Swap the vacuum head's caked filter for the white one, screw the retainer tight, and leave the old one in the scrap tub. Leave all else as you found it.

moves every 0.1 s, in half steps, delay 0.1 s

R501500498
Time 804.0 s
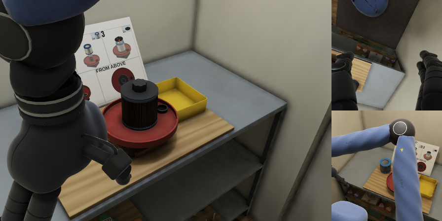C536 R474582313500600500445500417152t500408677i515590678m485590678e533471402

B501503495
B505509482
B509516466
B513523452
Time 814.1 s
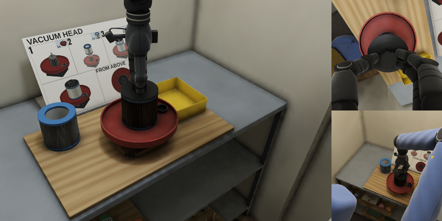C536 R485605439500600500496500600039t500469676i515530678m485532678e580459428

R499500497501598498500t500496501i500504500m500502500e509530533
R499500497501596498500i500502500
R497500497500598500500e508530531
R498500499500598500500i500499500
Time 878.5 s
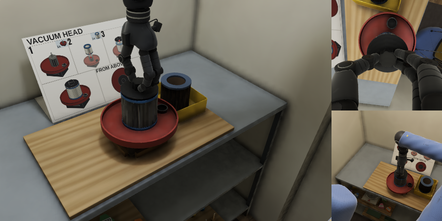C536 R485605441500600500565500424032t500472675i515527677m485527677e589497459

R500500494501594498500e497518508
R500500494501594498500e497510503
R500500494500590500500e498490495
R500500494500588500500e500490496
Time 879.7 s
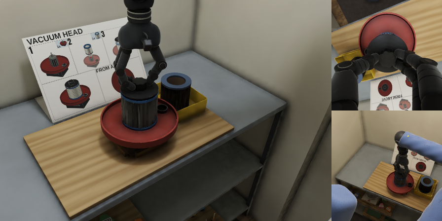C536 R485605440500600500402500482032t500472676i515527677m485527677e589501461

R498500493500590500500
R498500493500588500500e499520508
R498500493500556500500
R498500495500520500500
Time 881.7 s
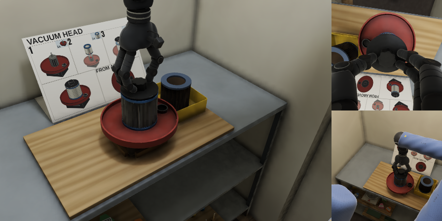C536 R485604440500600500431500428047t500465676i515534678m485534678e589486454

R499500497500416500500
R499500497498416499500
R497500497500410500500
R497500497499406502500
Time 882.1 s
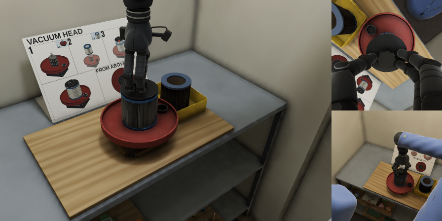C536 R485604440500600500492500400047t500464676i515534678m485534678e588482451

R499500497499404502500e495472479
R501500498500404500500
R498498495500404500500
R500500496500402500500e490470475
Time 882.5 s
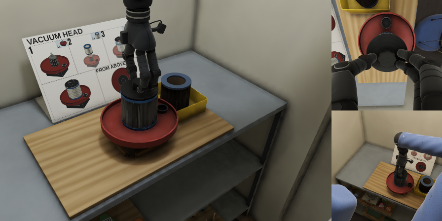C536 R484604440500600500562500421047t500464676i515534678m485535678e587476446

R499500497499402502500
R500500496499404502500e491470473
R500502496500404500500
R500500494500402500500
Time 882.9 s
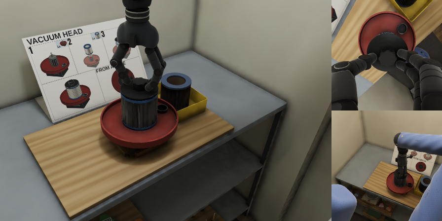C536 R484604440500600500600500495047t500464676i515534678m485535678e584468439

R500500496499402502500e490472469
R501500496499404502500
R501498496500402500500
R501500496500400500500e485472465
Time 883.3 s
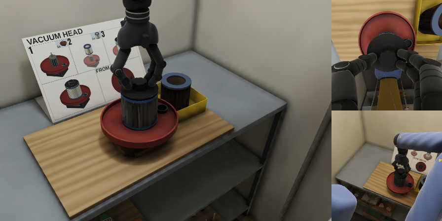C536 R484604439500600500582500557047t500464676i515534678m485535678e582463433

R501500496499400502500
R501500496499400502500e484472462
R503500499500402500500
R501500496500434500500
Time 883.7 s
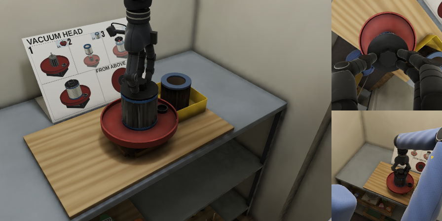C536 R485604439500600500518500598047t500464676i515534678m485535678e579456425

R501500498500476500500
R499500497500496500500
R499500497
Rt500501500i500498500m500498500
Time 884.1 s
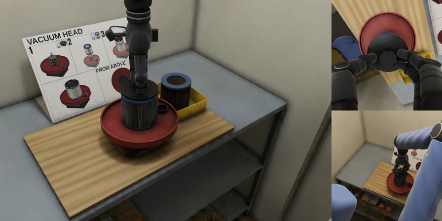C536 R485604439500600500487500599047t500464676i515534678m485535678e577454421

Rt500510500i500490500m500490500
Rt500511500i500489500m500489500e505510515
R500500496500502500500t500505499i500497499m500497499
Rt500511496i500491497m500491497
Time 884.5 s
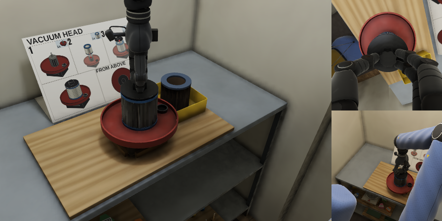C536 R485604439500600500488500599035t500471677i515529678m485529678e578454422

Rt500522491i500482494m500483494
R500500496500504500500t500525490i500478493m500479493
R499500497500536500500t500526489i500476492m500477492
R499500497500578500500
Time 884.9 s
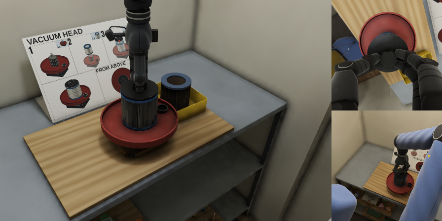C536 R485604439500600500494500600033t500473675i515528677m485529677e578455423

R499500497500598500500m500477493
R499500497500602500500
R499500497501602498500e508530535
R499500497501600498500
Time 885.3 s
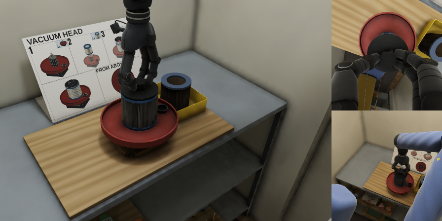C536 R484604440500600500563500578032t500473675i515528677m485528677e582461432

R499500497500598500500
R501500498500596500500e510532531
R501500496500598500500
R500500496501598498500
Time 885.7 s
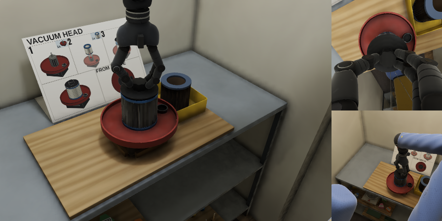C536 R484604440500600500599500513032t500472675i515527677m485527677e584468439

R501500496501596498500e504530525
R500500496501596498500
R500500496500596500500
R501500496500598500500e506530524
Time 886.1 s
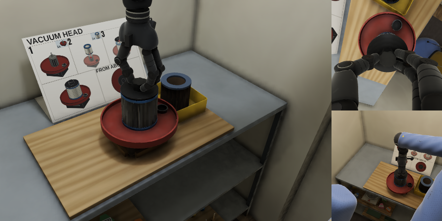C536 R484605440500600500581500442032t500472675i515527677m485527677e586475445

R501500496501598498500
R500500494501596498500
R500500494500596500500e503530520
R500500494500596500500
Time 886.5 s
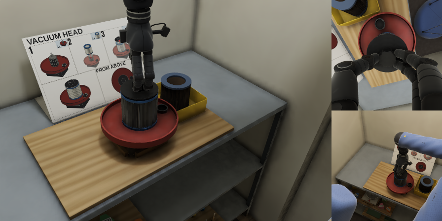C536 R485605441500600500519500402032t500472675i515527677m485527677e588482451

R500500494501594498500
R500500494501594498500e499526515
R500500494500594500500
R500500494500592500500e501526515
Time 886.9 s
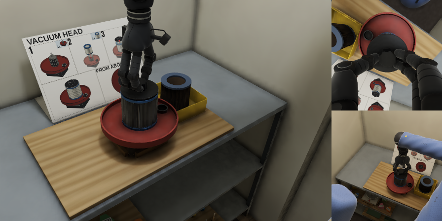C536 R485605440500600500448500415032t500472675i515527677m485527677e589488455

R500500494500592500500
R498500493500592500500e498524512
R498500493498594499500
R498500493500592500500e497524509
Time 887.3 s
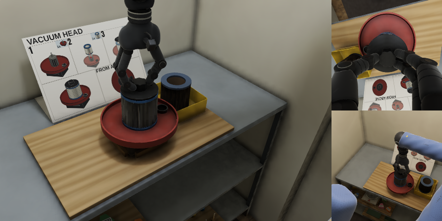C536 R485605440500600500404500471032t500472675i515527677m485527677e590493458

R498500493501592498500
R498500493500592500500e497524509
R498500493500588500500
R498500493500556500500
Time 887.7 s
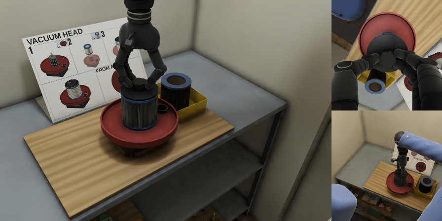C536 R485605440500600500409500541032t500472675i515527677m485527677e590499460

R498500495500520500500
hold
hold
Rt500523492i500483495m500483495e498486493
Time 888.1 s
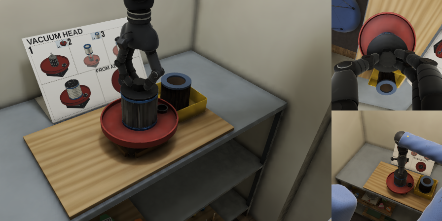C536 R485605440500600500417500556032t500472675i515527677m485527677e589501461

Rt500509497i500493498m500493498e498476489
R500500496500496500500t500499500i500501500m500501500e498476489
R500500496498490499500t500498500i500502500m500502500e499480491
R500500496500458500500t500497500i500503500m500503500
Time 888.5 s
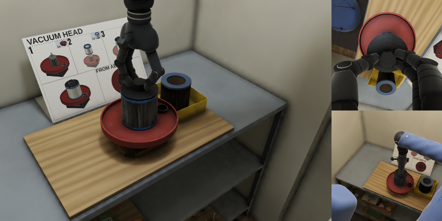C536 R485605440500600500416500553036t500470676i515529678m485529678e589495459

R500500496500424500500t500496500i500503500m500503500e498480489
R501500498500408500500m500503500
R498498499500406500500t500499500e499474487
R500500500500406500500t500499500i500502500m500502500
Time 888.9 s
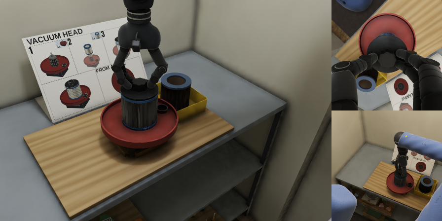C536 R485605440500600500400500500043t500466676i515532678m485532678e589492457

R499500497500408500500t500499501i500502500m500502500e499476487
R500500500500410500500t500498501i500502500
R498498499500412500500e497476484
R498500499499416502500i500501500e498488493
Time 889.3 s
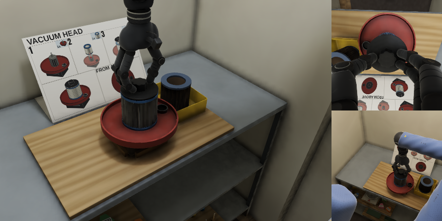C536 R485605440500600500424500435046t500465676i515534678m485534678e589486454

R499498497500414500500
R499500497500408500500
R497500497500404500500
R499500497500404500500e493472478
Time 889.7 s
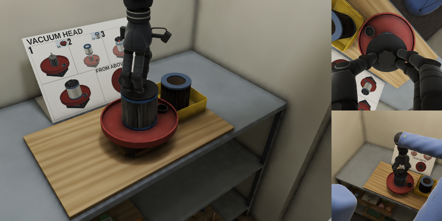C536 R485605440500600500484500401047t500465677i515534678m485534678e588483451

R497500497499404502500
R500500496500402500500e494470476
R499500497500402500500
R497500497500402500500e491470473
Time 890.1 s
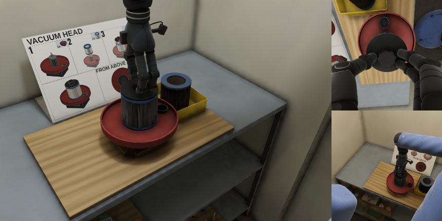C536 R485605440500600500556500417047t500465677i515534678m485534678e586476446

R499500497499404502500
R500500496499404502500e491470473
R501500496500402500500
R500500494500402500500
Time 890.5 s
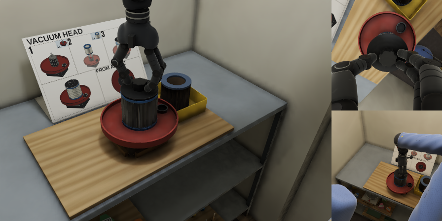C536 R484605440500600500598500478047t500465677i515534678m485534678e584469440

R500500496499402502500e490472469
R501498496499404502500
R501498496500404500500
R501500496500402500500
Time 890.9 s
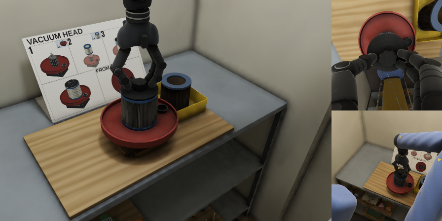C536 R484604440500600500586500551047t500465677i515534678m485534678e582462433

R501500496499402502500e484472462
R501500496499400502500
R501500496500398500500
R501500496500404500500
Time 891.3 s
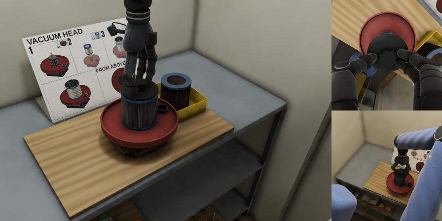C536 R485604439500600500525500597047t500465677i515534678m485534678e579456424

R501500498500438500500
R501500498500478500500
hold
hold
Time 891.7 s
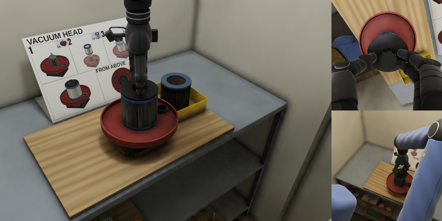C536 R485604439500600500487500599047t500465677i515534678m485534678e576453419

Rt500508500i500493500m500493500
R499500497500502500500t500503500i500498500m500498500e504508512
Rt500512497i500491498m500491498e505508515
Rt500505500i500501500m500501500
